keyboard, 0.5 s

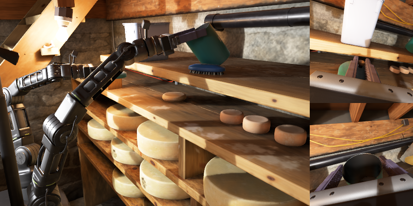R 149 30 1010, 95 -25 17, 18 0 -98, 103. L -194 195 1292, 95 0 30, 30 0 -95, 20. Camera 1751, -1 27 96, 100 3 0

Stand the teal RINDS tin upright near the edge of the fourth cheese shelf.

R> a65 r17 w69 k2 q8 j5 x9 L> d1 w1 x3
